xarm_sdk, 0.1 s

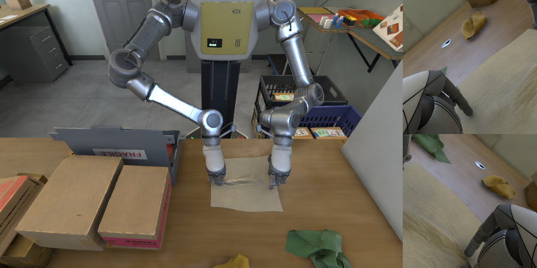R 649 -30 14, 0 0 -100, 99 14 0, 6, tips 16 34 132, 18 66 133, 7 47 74, -11 44 66. L 647 170 16, 1 0 -100, -99 12 -1, 30, tips 13 -17 135, 17 -80 136, 7 -47 80, -11 -44 72. Base. Camera 1099 -71 682, -72 -3 -69, -3 100 -1
right.set_servo_cartesian([649.2, -30.5, 14.2, 179.8, -0.1, 98.3])
right.set_gripper_position(47)
right.move_thumb(16.1, 34.2, 131.8)
right.move_index(17.6, 65.8, 133.1)
right.move_middle(7.3, 46.6, 73.9)
right.move_ring(-10.6, 43.7, 66.1)
left.set_servo_cartesian([646.6, 169.6, 16.3, -179.6, -0.1, -97.0])
left.set_gripper_position(246)
left.move_thumb(13.1, -17.4, 134.7)
left.move_index(16.7, -80.3, 135.6)
left.move_middle(6.9, -46.9, 80.1)
left.move_ring(-10.7, -43.7, 71.6)
base.move(0.0, 0.0, 0.0)

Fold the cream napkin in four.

right.set_servo_cartesian([652.1, -30.3, 12.2, 179.7, 0.0, 98.2])
right.set_gripper_position(4)
right.move_thumb(15.1, 38.2, 131.8)
right.move_index(17.6, 61.8, 133.1)
right.move_middle(7.3, 46.6, 70.9)
right.move_ring(-10.6, 44.7, 63.2)
left.set_servo_cartesian([649.5, 169.7, 12.3, -179.5, -0.1, -97.0])
left.set_gripper_position(212)
left.move_thumb(14.1, -22.4, 134.7)
left.move_index(16.0, -81.4, 135.1)
left.move_middle(6.7, -46.8, 79.7)
left.move_ring(-10.6, -43.7, 71.7)
base.move(0.0, 0.1, 0.0)
